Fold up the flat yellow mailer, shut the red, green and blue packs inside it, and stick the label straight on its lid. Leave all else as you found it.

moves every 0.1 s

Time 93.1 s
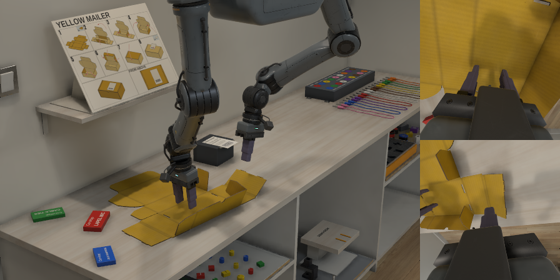C521 R526716772487598486568519571000e603612772 L478735731508599508572500431056e491624657

R469497470507500493500 L501454474498500502500
R469497470507500492500 L505461466498500502500
R469498469508500492500 L510478454498500502500
R466499467506500494540 L512491446498500502500
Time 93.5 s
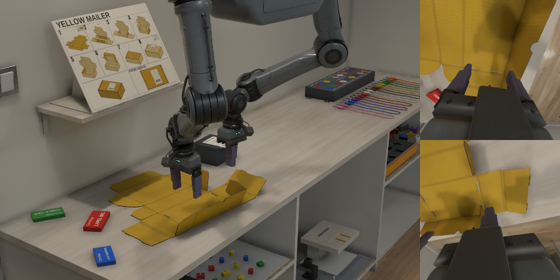C521 R512714758498600497569503572000e591619765 L480719716505600506572500430080e496621635

R462500466503500498540 L514497444497500502500e505485453
R462508469501500500540 L514499445497500502500e504483457
R467521474500500500540 L514499445498500502500e501481458
R476534480499500500540 L513501445498500502500e499480461
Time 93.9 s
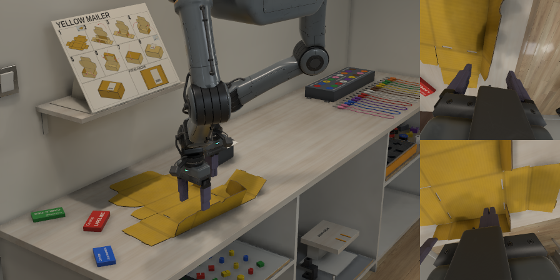C521 R496719745500600500569500572009e574623760 L487718691502600502572500430080e497614615

R488546489500500500540 L513504445498500502500e499479466
R497546497500500500540 L509518458
R500537500500500501540 L501538478
R500524501500500501540 L491545499
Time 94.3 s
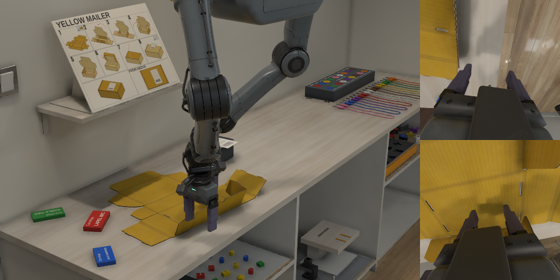C521 R493737741500600500569500572066e559622756 L490727673500600500572500430080e497610608

R500513502500500500527 L484536512
R500507500 L479522518
R502506499 L476511521
R503506498 L478504524
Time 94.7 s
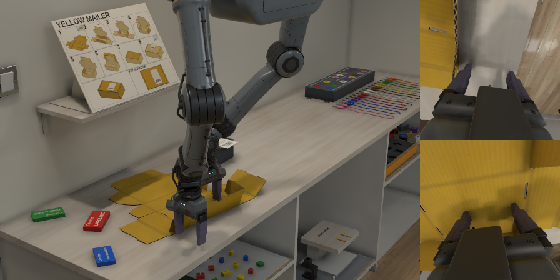C521 R493741741500600500569500572093e556622754 L483738679500600500572500430080e494616619

R503507498 L484501525
R504508497 L492499527
L499498530
L506497532500500500460
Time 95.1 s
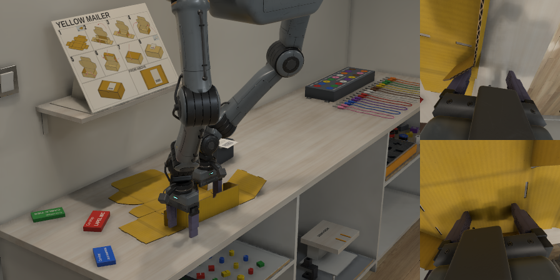C521 R493741741500600500569500572093e555622754 L477738692500600500572500431080e491620628

L512495531500500500460
L516494526500500500460e507505517
L520494520
L521494514500500500460
